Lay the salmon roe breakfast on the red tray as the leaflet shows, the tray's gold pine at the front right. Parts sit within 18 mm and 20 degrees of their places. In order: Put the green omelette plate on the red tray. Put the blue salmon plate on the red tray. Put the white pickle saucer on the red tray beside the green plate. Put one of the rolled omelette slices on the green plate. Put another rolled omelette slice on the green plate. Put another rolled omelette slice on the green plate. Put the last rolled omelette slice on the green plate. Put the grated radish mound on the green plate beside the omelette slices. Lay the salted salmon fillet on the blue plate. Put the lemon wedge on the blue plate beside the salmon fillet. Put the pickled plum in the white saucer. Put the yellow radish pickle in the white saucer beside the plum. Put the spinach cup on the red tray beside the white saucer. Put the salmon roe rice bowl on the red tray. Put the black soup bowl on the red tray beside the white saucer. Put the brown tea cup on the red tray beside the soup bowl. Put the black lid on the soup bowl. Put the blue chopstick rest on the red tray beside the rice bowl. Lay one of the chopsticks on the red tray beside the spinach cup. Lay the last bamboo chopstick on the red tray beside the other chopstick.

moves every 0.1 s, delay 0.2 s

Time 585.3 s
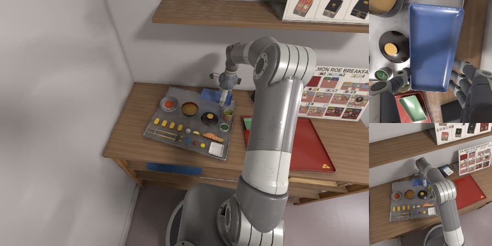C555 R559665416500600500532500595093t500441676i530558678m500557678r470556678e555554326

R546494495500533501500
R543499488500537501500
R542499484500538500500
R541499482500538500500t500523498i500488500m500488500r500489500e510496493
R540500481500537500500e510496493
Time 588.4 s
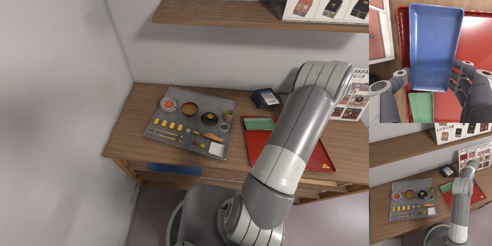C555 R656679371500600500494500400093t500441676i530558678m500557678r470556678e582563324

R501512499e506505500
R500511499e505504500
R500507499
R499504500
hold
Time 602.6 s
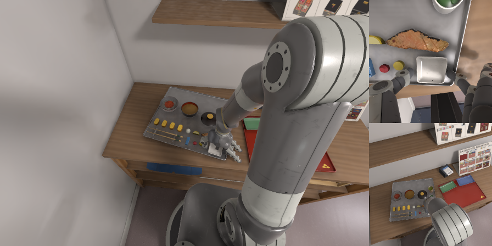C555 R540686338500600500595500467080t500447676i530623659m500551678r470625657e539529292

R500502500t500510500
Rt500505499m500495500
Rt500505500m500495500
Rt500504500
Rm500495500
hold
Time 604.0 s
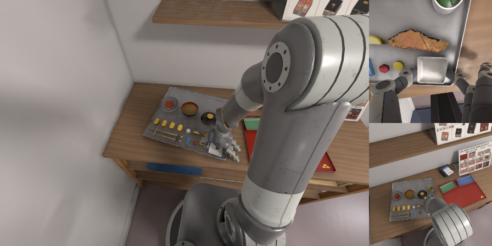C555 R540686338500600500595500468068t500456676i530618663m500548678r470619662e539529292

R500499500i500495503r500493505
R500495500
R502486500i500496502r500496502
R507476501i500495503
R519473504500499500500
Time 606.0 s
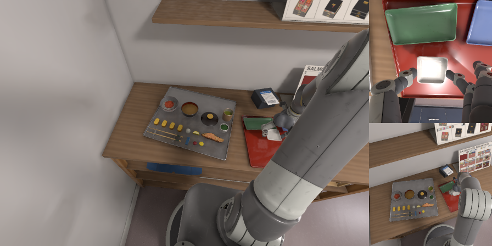C555 R618672352499600500600501490068t500456676i530606671m500547678r470606671e570536298

R508515501501500499500
R502509501
hold
R499500500
hold
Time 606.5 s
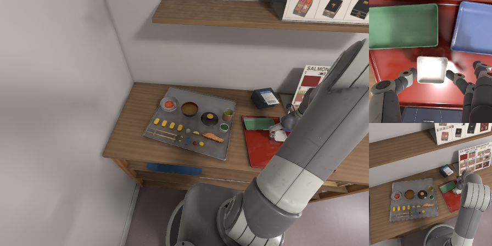C555 R629679354500600500600500492068t500456676i530606671m500547678r470606671e577543304

hold
R499505499
R498510499500499500500
R499512500
R500512500
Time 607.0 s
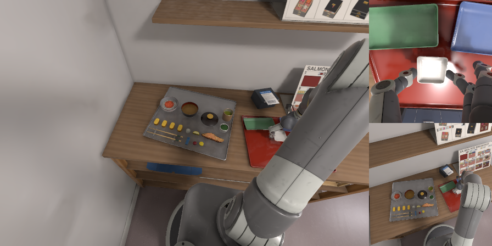C555 R629680354500600500600500492068t500456676i530606671m500547678r470606671e577543304

R499508500
R500504500
R500502500
hold
hold
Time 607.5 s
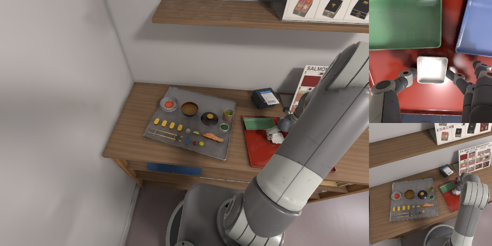C555 R629685354500600500600500493068t500456676i530606671m500547678r470606671e579545306

Rt500503500m500495499
Rt500501500m500498500
Rt500499500m500501500
Rt500498500m500502500
Rt500497500m500504500
Rt500496500m500505500
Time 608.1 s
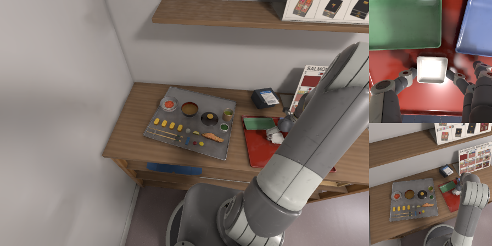C555 R629685354500600500600500493069t500455676i530606671m500548678r470606671e579545306

R500499500t500493500i500509494m500505500r500509494
Ri500514491m500505500r500514490
Ri500514490m500501500r500514490
Ri500510492m500498500r500511491
Ri500506495m500497500
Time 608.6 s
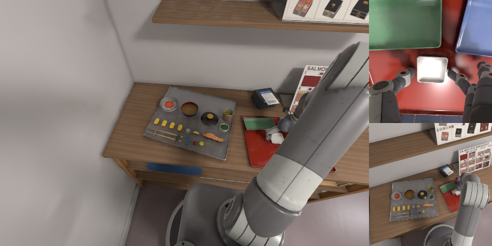C555 R629685354500600500600500493082t500449676i530616664m500554678r470615665e579545306

Rr500504496
Ri500502498
hold
hold
R500497500r500501500
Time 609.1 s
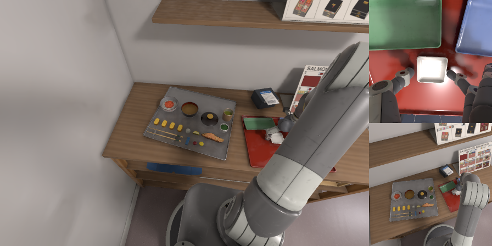C555 R629685354500600500600500493080t500448676i530624658m500551678r470624657e579545306

R500493500
R500488500
R500486500
R500490500
R500495500
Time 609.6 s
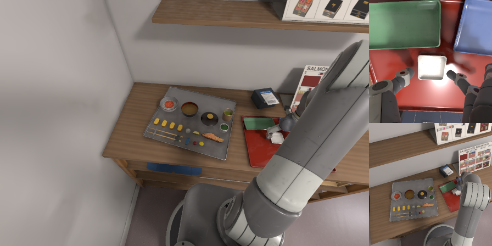C555 R629681354500600500600500493080t500448676i530624657m500551678r470625657e578544305

hold
hold
hold
R500495500t500508500m500492500
R499488500t500512500m500488500
R494478500500499500500t500512500m500488500
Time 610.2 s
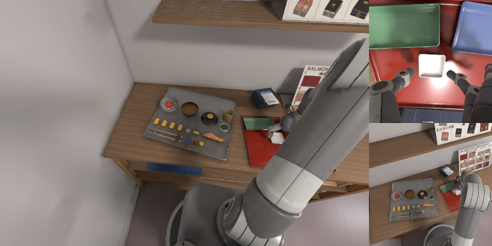C555 R629679354500600500600500493080t500448676i530624657m500551678r470625657e577542304

R486472502500496500500t500502500i500499501m500497500
R472474505500488500500t500504499i500494505m500494499r500496503
R459480506500478500500t500501500i500501500m500499500r500499500
R453488507499469500500t500504499i500498502m500494499r500497502
R453494507499463500500t500502500i500503497m500499500r500503498
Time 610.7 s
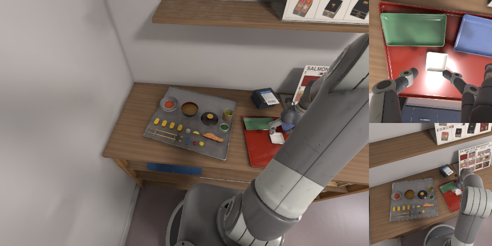C555 R622668355500600500600500502059t500457676i530623658m500540678r470624658e570536298

R455498507499461501500t500502500i500501500m500497500r500501500
R455499507500461501500i500502498m500501501r500502499
R454500507500461501500t500502500i500500501m500496500r500499501
R454500507500461500500t500500501i500501499m500501500r500500499
R454500507500461500500m500501500
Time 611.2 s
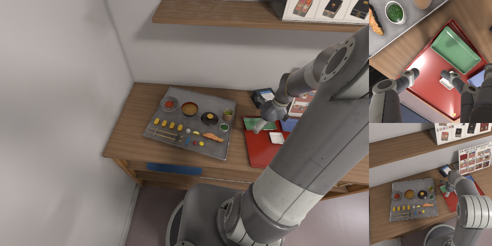C555 R596664359500600500575499566052t500461675i530624658m500536678r470624657e562531291

R455500507499461501500i500501499r500502498
R455500507499461501500i500503497r500503497
R455500508500462501500r500503497
R454499507500462501500i500504496r500505496
R454500507500461500500
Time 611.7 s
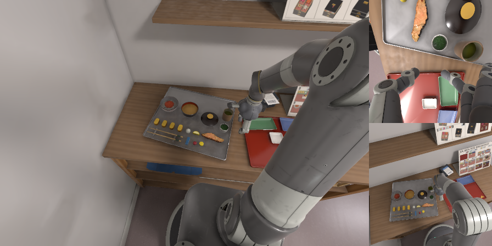C555 R570664363500600500507500600053t500460676i530622660m500536678r470621660e557530290

R454500507500461500500r500505496
R455500507500461501500r500504496
R455500507500461501500r500502498e499504509
R455500507500461500500e499505511
R455500508500461500500
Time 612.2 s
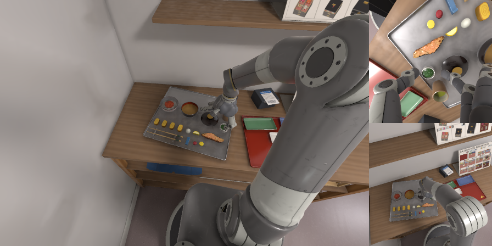C555 R545664367500600500436500577053t500460676i530622660m500536678r470624658e553530293

R454500508500461501500
R454500507500462501500
R454500506500462501500
R454500507500461501500
R455500507500461501500
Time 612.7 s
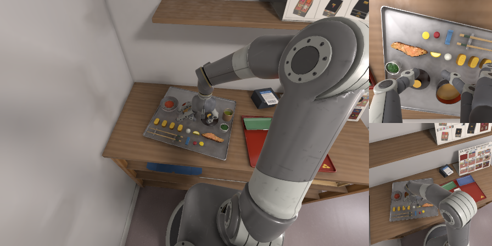C555 R519664371500600499401501511053t500460676i530622660m500536678r470625656e551534301

R454502507501462500500
R454504507501464500500
R456510507500471501500
R462516506500480501500
R476521504500490500500
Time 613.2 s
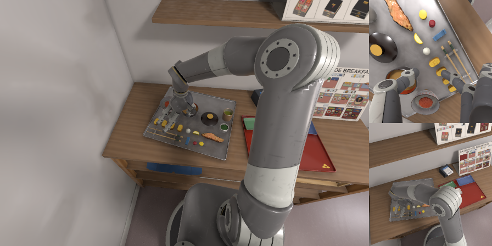C555 R493665375501600500420500440053t500460676i530622660m500536678r470625656e546541313

R489521501501496500500
R498515500
R501507500
hold
R500500500
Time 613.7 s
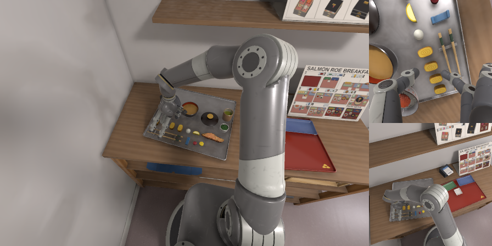C555 R482675377501600500434500425053t500460676i530622660m500536678r470625656e541549322

hold
hold
R500504500
R500509500
R500514500
R500518500500501500500
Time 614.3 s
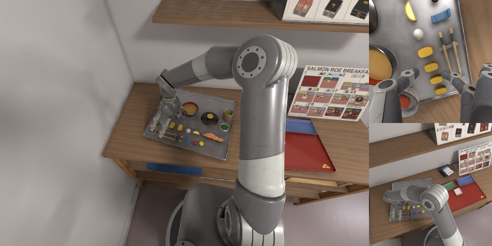C555 R481676377500600500434500425053t500460676i530622660m500536678r470625656e541550323

R500516500
R500512500
R500507500
R500504500
hold
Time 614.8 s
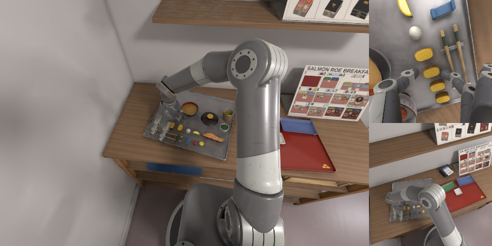C555 R481684377500600500433500426053t500460676i530622660m500536678r470625656e539554326

hold
hold
Rt500506499i500503497m500495500
hold
Rt500506500
Rt500505500m500495500
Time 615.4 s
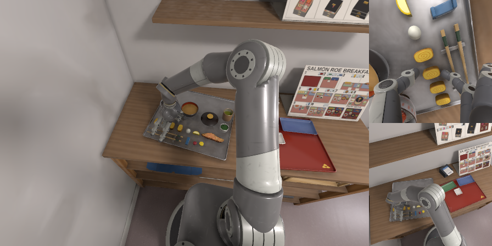C555 R481685377500600500433500426049t500463676i530621660m500534678r470625656e539554327

Rt500504500
Rt500501500m500499500
Rt500503499i500502498m500495499r500496504
Ri500498501r500493506
Rt500504499i500496503m500494498r500493506
Ri500497502r500493506
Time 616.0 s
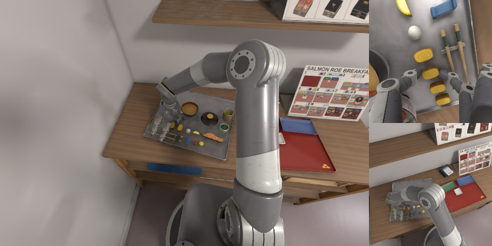C555 R481685377500600500433500426039t500468676i530620661m500530678r470624658e539554327

Ri500499500r500493506
Rm500495499
Ri500503498r500498501
R500497500
R500492500r500499500
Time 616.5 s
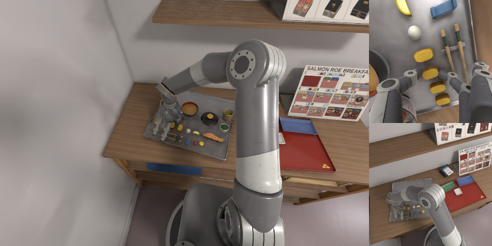C555 R481685377500600500433500426037t500468675i530609669m500529677r470613667e539554327

R501484500t500504499r500496503
R501473500r500494504
R507465499500504500500
R517459500500512500500
R529462501499521500500
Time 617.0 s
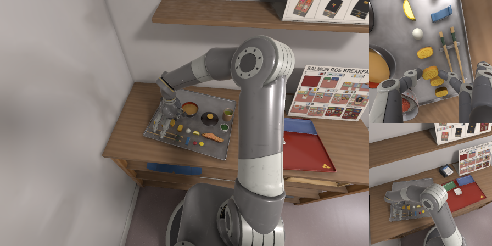C555 R482676377500600500432500426037t500469675i530614666m500529677r470609669e540550323

R540471501499531500500r500498501
R548481501499537500500
R552489501500538500500
R552495501500538500500
R552498501499538500500
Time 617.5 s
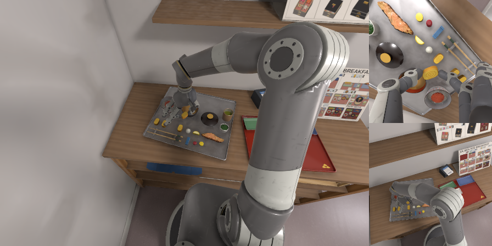C555 R502660378500600500404500471036t500469675i530614666m500528677r470606671e547538309

R553500502499537499500
R553500501499537499500
R552500501500538499500
R552500501500538499500
R552500501500537500500
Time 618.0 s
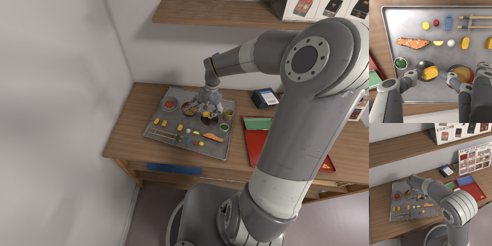C555 R532659378500600500410500544036t500469675i530614666m500528677r470605671e552534300

R553500502500537500500
R553500501500538500500
R552500501500538499500
R552501501500537499500
R552502502500537500500
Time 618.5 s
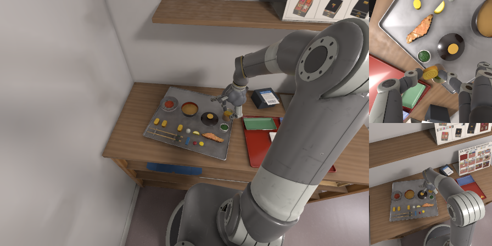C555 R561659379500600500464500593036t500469675i530614666m500528677r470605671e557533298

R552506501500537500500
R549511501500535499500
R543519501500529499500e517512513
R533527501500521500500
R521530500500512500500
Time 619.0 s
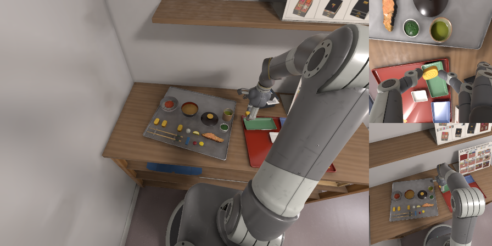C555 R589663380500600499533500594036t500469675i530614666m500528677r470605671e563537302

R508528500
R501520501501500499500
R499510500
R499503499
hold
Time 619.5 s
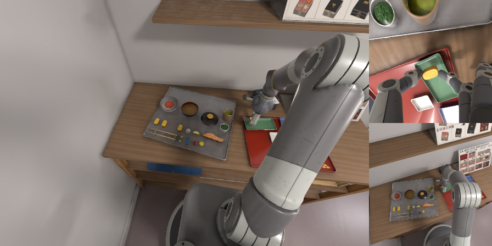C555 R597677380500600499548501588036t500469675i530614666m500528677r470605671e570544309

R500500500
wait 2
R500505500500502500500
R500510500500503500500
R500512501500502500500
R500510500
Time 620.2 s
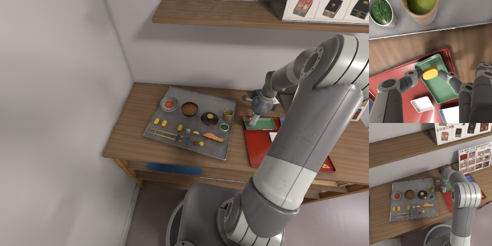C555 R597678380500600500548500587036t500469675i530614666m500528677r470605671e570544310

R500507500
R500505500
hold
hold
hold
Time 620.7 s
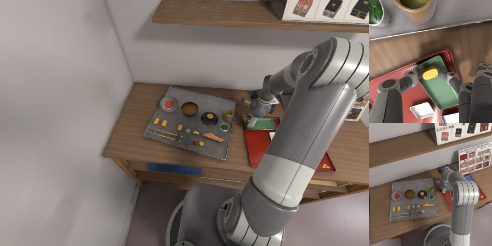C555 R597683380500600500550500587036t500469675i530614666m500528677r470605671e571546312

Rt500501500m500498500
Rt500501500m500499500
Rt500498500m500501500
Rt500497500m500503500
Rt500496500m500504500
Rt500496500m500504500
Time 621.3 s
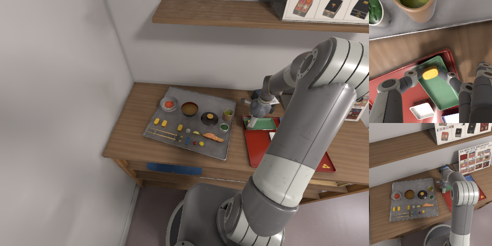C555 R597683380500600500550500587038t500468675i530614666m500529678r470605671e571546312

Rt500496500
Rt500496500
Rt500496500
hold
Rt500496501
Rt500496501
Rm500502500
Rt500496501
R499498500
R499495500t500495501
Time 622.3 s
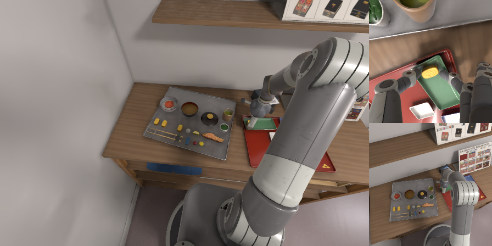C555 R597683380500600500550500587044t500465675i530614666m500532677r470605671e571546312

R499491500m500502500
R500487500m500501500
R501488500t500501500i500502498m500500501r500504497
R501493500i500506495r500512492
Rr500514490
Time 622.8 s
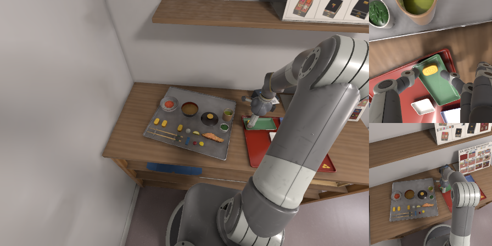C555 R597678380500600500550500587051t500461676i530614666m500535677r470606671e570545311

R500499500i500506495m500501500r500512491
Ri500505496m500501500r500508493
Ri500505496r500506495
hold
R500498500t500505500i500507494m500495500
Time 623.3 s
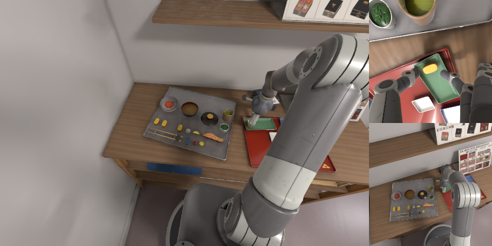C555 R597677380500600500550500587050t500462676i530617664m500535678r470622659e570544310

R500493500
R498484500t500505500m500495500
R495475500t500505500m500496500
R484471500500496500500t500503500i500499500m500495499r500498502
R467473500500491500500i500500499m500498500r500501500
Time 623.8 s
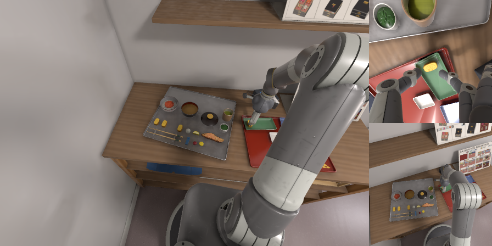C555 R596672380500600500550500587040t500467676i530624657m500530678r470625657e569542308

R453479500500485500500t500502500i500499500m500496499r500499501
R445487500500478500500t500501500i500502499m500501500r500500499
R442494500499475500500
R441497500499474500500r500504496
R440499500499474500500r500503497
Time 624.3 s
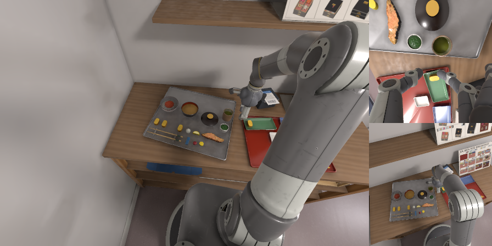C555 R574661380500600501524499597034t500470676i530625657m500527678r470621660e560535300

R440500500500475501500r500503497
R441500500500474501500r500503497
R441500500500474501500r500503497
R440500501500475500500r500503497
R440500501500474500500
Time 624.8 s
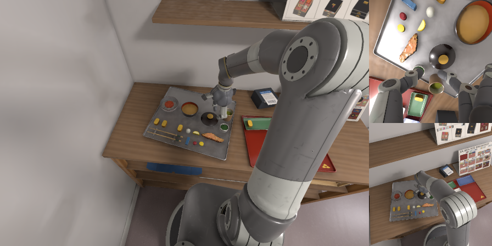C555 R540660380500600500473500596035t500470676i530625657m500528678r470619662e551533300

R441500500500474501500r500503497
R441500499500475501500r500503497
R441500500500475500500r500504496
R440501500500474500500
R441503501500474501500r500506495
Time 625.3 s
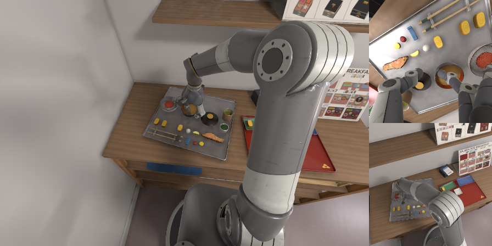C555 R506660380500600500430500572035t500470676i530625657m500528678r470616665e543536305

R443507500500476501500
R449514500500480501500
R459522500500486500500r500505496
R474526500501492500500r500505496
R489525500r500505496e496513513
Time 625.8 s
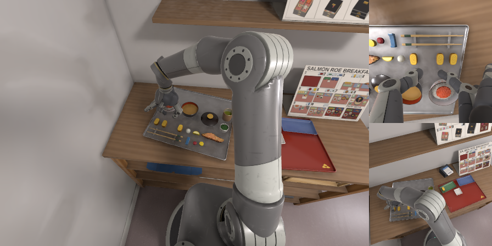C555 R476665381501600499406501534035t500470676i530625657m500528678r470618663e533544316

R498518500r500504496e501508509
R501510500r500503497
R501504500
hold
R501500500
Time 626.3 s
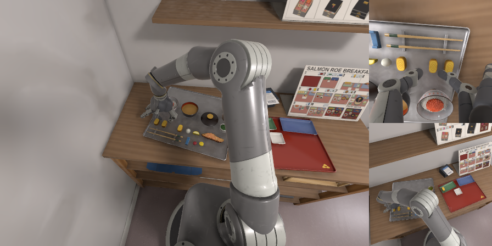C555 R471675381501600500405501530035t500470676i530625657m500528678r470624658e528551322

hold
hold
R500505500
R500511500
R500514500
R499514500
